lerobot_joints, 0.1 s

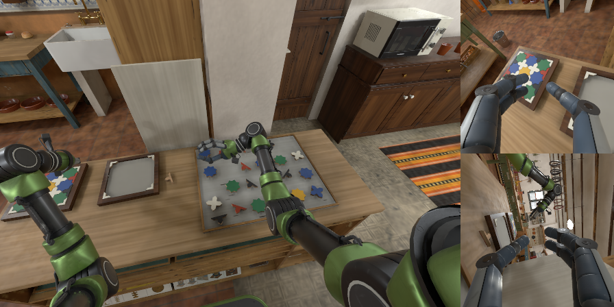R joints 2 35 66 63 -106 -84, 634 -14 950, -15 97 19, 6 -19 98, 24, tips 0 -21 145, 12 20 146, -12 19 147. L joints 25 27 115 25 -103 80, 638 466 992, 55 52 -65, 40 -85 -35, 28, tips 0 23 145, 12 -22 147, -12 -22 147. Torso joints 494. Base. Head -12 47. Camera 113 -16 1499, 66 -14 -73, -21 -98 0
{"right_j1.pos": 2.3, "right_j2.pos": 34.9, "right_j3.pos": 66.0, "right_j4.pos": 62.8, "right_j5.pos": -105.8, "right_j6.pos": -84.2, "right_grip.pos": 19, "right_thumb_x.pos": 0.0, "right_thumb_y.pos": -21.1, "right_thumb_z.pos": 145.3, "right_index_x.pos": 11.5, "right_index_y.pos": 19.9, "right_index_z.pos": 146.5, "right_middle_x.pos": -11.5, "right_middle_y.pos": 19.3, "right_middle_z.pos": 146.7, "left_j1.pos": 24.9, "left_j2.pos": 27.0, "left_j3.pos": 114.8, "left_j4.pos": 25.2, "left_j5.pos": -103.1, "left_j6.pos": 80.5, "left_grip.pos": 22, "left_thumb_x.pos": 0.0, "left_thumb_y.pos": 23.2, "left_thumb_z.pos": 145.4, "left_index_x.pos": 11.5, "left_index_y.pos": -21.8, "left_index_z.pos": 146.5, "left_middle_x.pos": -11.5, "left_middle_y.pos": -21.8, "left_middle_z.pos": 146.5, "t1.pos": 493.9, "forward.pos": 0.0, "left.pos": 0.0, "turn_left.pos": 0.0, "pan.pos": -12.0, "tilt.pos": 47.1}

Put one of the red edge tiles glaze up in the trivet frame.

{"right_j1.pos": 2.3, "right_j2.pos": 34.9, "right_j3.pos": 66.0, "right_j4.pos": 62.8, "right_j5.pos": -105.8, "right_j6.pos": -84.2, "right_grip.pos": 19, "right_thumb_x.pos": 0.0, "right_thumb_y.pos": -21.2, "right_thumb_z.pos": 145.2, "right_index_x.pos": 11.5, "right_index_y.pos": 20.0, "right_index_z.pos": 146.4, "right_middle_x.pos": -11.5, "right_middle_y.pos": 19.4, "right_middle_z.pos": 146.7, "left_j1.pos": 17.1, "left_j2.pos": 28.4, "left_j3.pos": 108.9, "left_j4.pos": 29.2, "left_j5.pos": -102.7, "left_j6.pos": 91.6, "left_grip.pos": 22, "left_thumb_x.pos": 0.0, "left_thumb_y.pos": 22.5, "left_thumb_z.pos": 145.3, "left_index_x.pos": 11.5, "left_index_y.pos": -22.1, "left_index_z.pos": 146.6, "left_middle_x.pos": -11.5, "left_middle_y.pos": -22.1, "left_middle_z.pos": 146.6, "t1.pos": 493.9, "forward.pos": 0.1, "left.pos": 0.1, "turn_left.pos": 0.0, "pan.pos": -12.0, "tilt.pos": 47.1}
